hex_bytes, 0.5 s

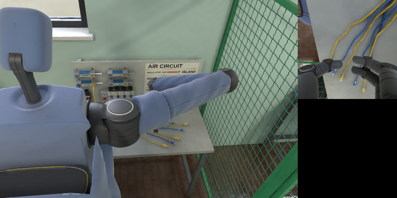R 108 1189 1009, 12 99 -1, -3 1 100, 23, tips 0 -24 158, 15 22 160, -15 22 160. Base. Camera 1289, 3 68 74, 100 -5 0

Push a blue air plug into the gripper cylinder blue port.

3C65C1A768887E0C29D93800800800800800800800800800800800800
